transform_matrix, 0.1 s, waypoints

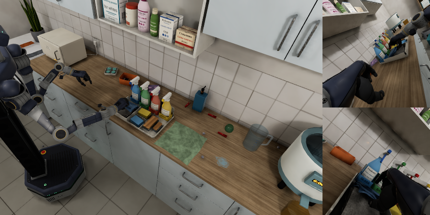R 712 -159 75, 56 33 -76, 65 39 65, 29, tips 15 16 124, 15 78 125, 6 43 71, -10 40 64, -21 39 59. L 483 118 140, 39 -18 -90, -82 38 -43, 28, tips 15 -17 124, 15 -76 126, 6 -43 74, -10 -40 66, -21 -39 59. Base. Camera 422 -1303 1197, 34 63 -70, 91 -41 7
right matrix: -0.506 0.654 0.562 0.712 0.863 0.386 0.327 -0.159 -0.003 0.650 -0.760 0.075; gripper: 0.029; thumb: 0.015 0.016 0.124; index: 0.015 0.078 0.125; middle: 0.006 0.043 0.071; ring: -0.010 0.040 0.064; little: -0.021 0.039 0.059
left matrix: -0.419 -0.820 0.389 0.483 -0.908 0.379 -0.178 0.118 -0.002 -0.428 -0.904 0.140; gripper: 0.028; thumb: 0.015 -0.017 0.124; index: 0.015 -0.076 0.126; middle: 0.006 -0.043 0.074; ring: -0.010 -0.040 0.066; little: -0.021 -0.039 0.059
base: 0.000 0.000 0.000

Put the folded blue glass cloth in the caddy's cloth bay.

right matrix: -0.501 0.649 0.573 0.700 0.866 0.377 0.329 -0.167 -0.003 0.660 -0.751 0.081; gripper: 0.028; thumb: 0.015 0.017 0.124; index: 0.015 0.076 0.125; middle: 0.006 0.043 0.074; ring: -0.010 0.041 0.065
left matrix: -0.417 -0.820 0.391 0.483 -0.909 0.378 -0.177 0.117 -0.002 -0.429 -0.903 0.140; thumb: 0.015 -0.016 0.125; index: 0.015 -0.077 0.126; middle: 0.006 -0.044 0.074; little: -0.020 -0.039 0.059
base: 0.000 0.001 0.000
